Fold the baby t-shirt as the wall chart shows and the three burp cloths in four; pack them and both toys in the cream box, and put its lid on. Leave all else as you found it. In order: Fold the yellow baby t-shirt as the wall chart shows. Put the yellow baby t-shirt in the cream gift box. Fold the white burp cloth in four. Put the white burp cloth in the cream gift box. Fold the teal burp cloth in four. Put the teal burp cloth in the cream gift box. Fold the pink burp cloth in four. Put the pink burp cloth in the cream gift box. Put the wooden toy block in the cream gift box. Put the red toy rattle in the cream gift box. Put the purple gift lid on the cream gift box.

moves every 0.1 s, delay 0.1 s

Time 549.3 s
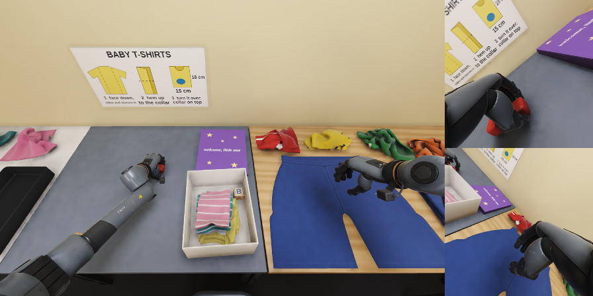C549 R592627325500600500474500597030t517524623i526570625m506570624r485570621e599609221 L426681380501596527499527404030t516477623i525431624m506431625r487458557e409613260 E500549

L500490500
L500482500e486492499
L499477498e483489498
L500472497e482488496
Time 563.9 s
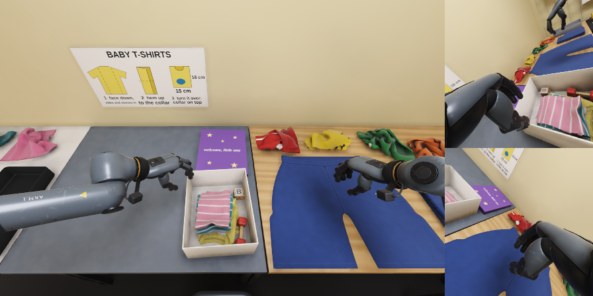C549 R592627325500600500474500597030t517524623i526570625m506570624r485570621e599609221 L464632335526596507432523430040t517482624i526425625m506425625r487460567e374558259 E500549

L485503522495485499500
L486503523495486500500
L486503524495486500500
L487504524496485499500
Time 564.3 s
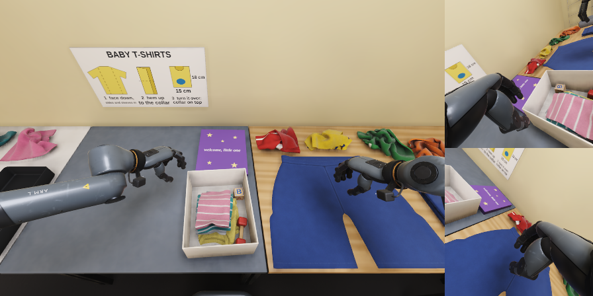C549 R592627325500600500474500597030t517524623i526570625m506570624r485570621e599609221 L458633345526596504450518415040t517482624i526425625m506425625r487460567e375562260 E500549

L487506524496485499500
L489506523496486500500e505510509
L491506521496488500500e506508511
L493506517497490500500
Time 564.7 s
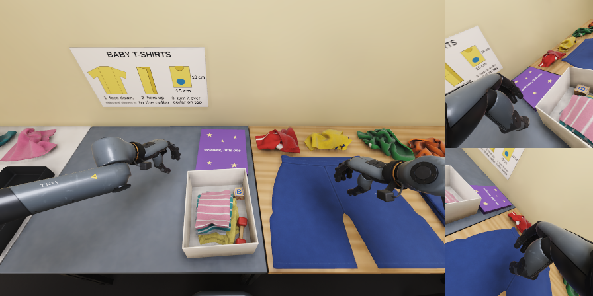C549 R592627325500600500474500597030t517524623i526570625m506570624r485570621e599609221 L452636356527596504472512405040t517482624i526425625m506425625r487460567e378568264 E500549

L495504513498493500500
L497502507499496500500
L498501503
hold
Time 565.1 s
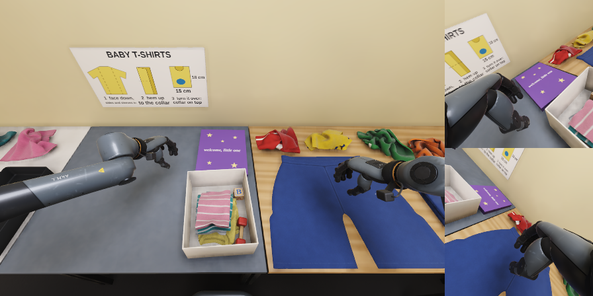C549 R592628325500600500474500597030t517524623i526570625m506570624r485570621e599609221 L449637361527596503480509402040t517482624i526425625m506425625r487460567e379570266 E500549

L501500500500500500500
hold
Lt500501500i500498500m500501499
Lt500507501i501491502m500509495
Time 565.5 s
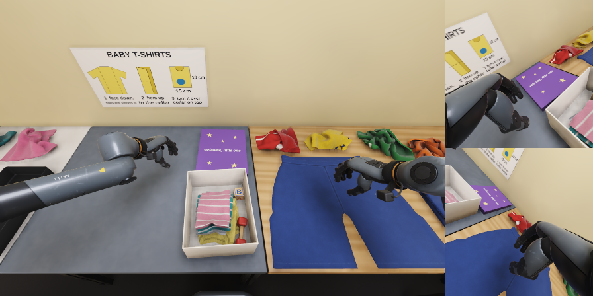C549 R592628325500600500474500597030t517524623i526570625m506570624r485570621e599609221 L450638361527596503481509402040t517482624i526425625m506425625r487460567e379570266 E500549

Lt500518501i502482502m500525478
Lt500524499i502476499m500526464
Lt500523497i502480497m500518461
Lm500506478
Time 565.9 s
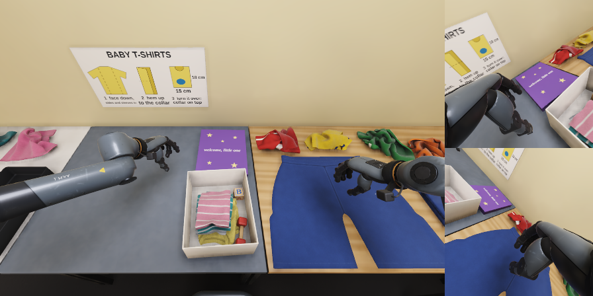C549 R592628325500600500474500597030t517524623i526570625m506570624r485570621e599609221 L450638361527596503481509402053t517498625i528407626m506450602r487460567e379570266 E500549

Lm500501489
Lm500501494
hold
hold
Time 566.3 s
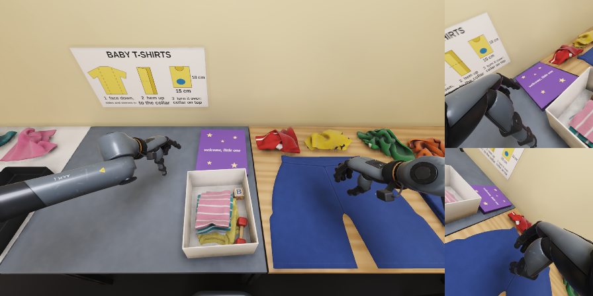C549 R592628325500600500474500597030t517524623i526570625m506570624r485570621e599609221 L450638361527596503481509402070t516512622i529395624m506456577r487460567e379570266 E500549

hold
Rt499499501i500502501m500499500
Rt499491502i501511502m500492496r500495498
Rt500479502i502523502m500477478r502479485
Rt501470499i503528499m500477463r502473468
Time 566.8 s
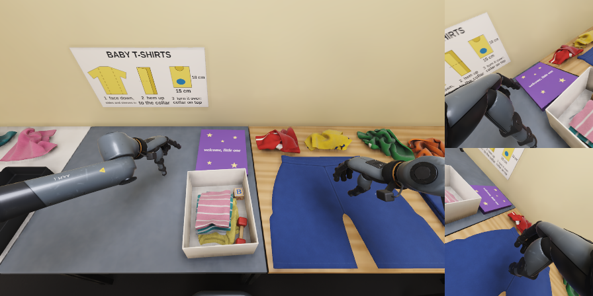C549 R592628325500600500474500597036t516518625i526578626m506564621r486566619e599609221 L450638361527596503481509402070t516512622i529395624m506457575r487460567e379570266 E500549

Rt500473497i502523497m500486463r501478456
Rt500484496m500497477r500493466
Rm500498491r500498483
Rm500499494r500499493
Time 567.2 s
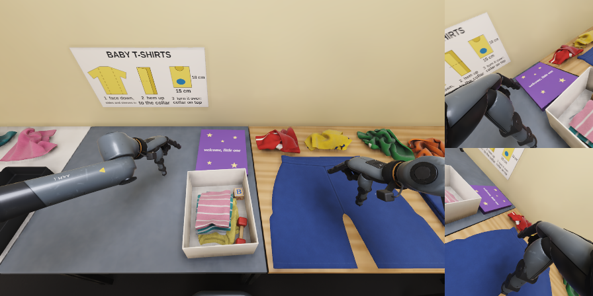C549 R592628325500600500474500597069t517489622i529603624m506545579r487541572e599609221 L450638361527596503481509402070t516512622i529395624m506457575r487460567e379570266 E500549

Rr500500496
hold
hold
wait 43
R497499503501498501500
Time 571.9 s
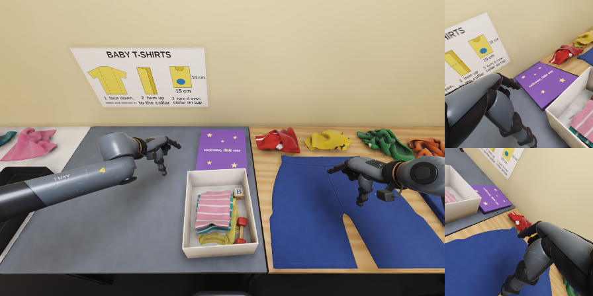C549 R592628325500600500474500597070t517487622i529604624m506544575r487541567e599609221 L450638361527596503481509402070t516512622i529395624m506457575r487460567e379570266 E500549

R491497508504496503500
R483495514507493505500e499503506
R477493520510490506500e501502508
R472489525513489508500e500503511
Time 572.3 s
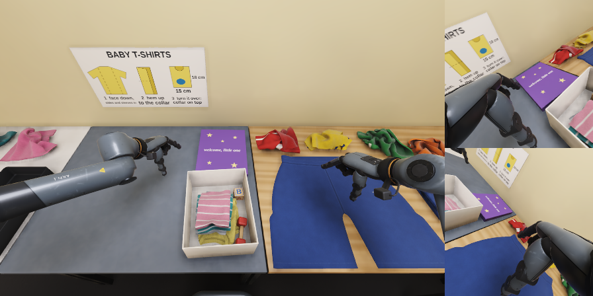C549 R586626330495600507467492594070t517487622i529604624m506544575r487541567e599610223 L450638361527596503481509402070t516512622i529395624m506457575r487460567e379570266 E500549

R467484529516488511500e497505514
R464479533519487513500e496505517
R463474536522489514500e496505519
R465470538523492516500e495505520
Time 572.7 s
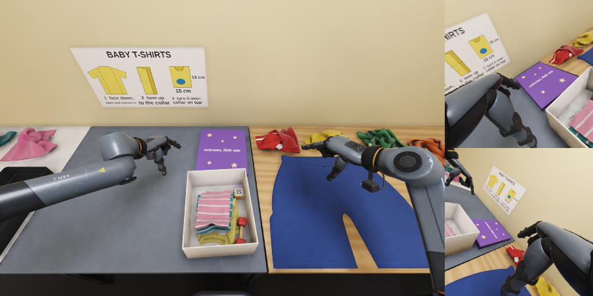C549 R571618344476593529454463581070t517487622i529604624m506544575r487541567e598611229 L450637361527596503481509402070t516512622i529395624m506457575r487460567e379570266 E500549

R469467540524495517500e494505522
R474466542523499518500e493505524
R481469544521504518500e492505526
R489473546517509518500e491503527
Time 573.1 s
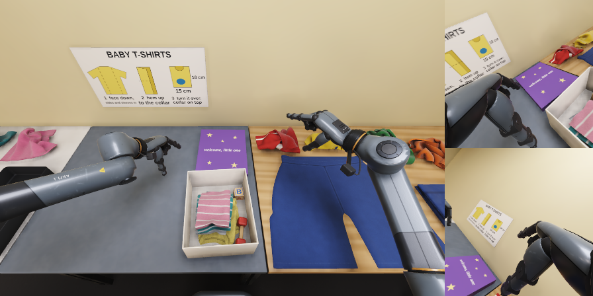C549 R558603362453570554464429560070t517487622i529604624m506544575r487541567e597613239 L450638361527596503481509402070t516512622i529395624m506457575r487460567e379570266 E500549

R497481548512513517500e490502528
R502493550507516515500e490501529
R506507550501518513500e490500529
R507520548494518510500e489498528
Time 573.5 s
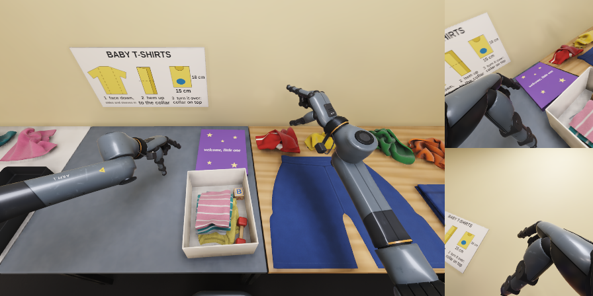C549 R556596384451549572494415553070t517487622i529604624m506544575r487541567e593613252 L450637361527596503481509402070t516512622i529395624m506457575r487460567e379570266 E500549

R505532544488518508500e489497528
R502542538483516505500e489496527
R499549531480513503500e490494525
R493552523477510501500e490493525
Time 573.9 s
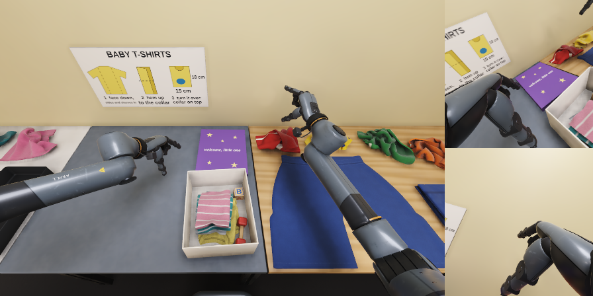C549 R558611402463559572516428567070t517487622i529604624m506544575r487541567e589612264 L450637361527596503481509402070t516512622i529395624m506457575r487460567e379570266 E500549

R489551516476507501500e490493523
R485548509475504501500e491493522
R482543502476501502500e492492520
R479537497478499502500e492492518
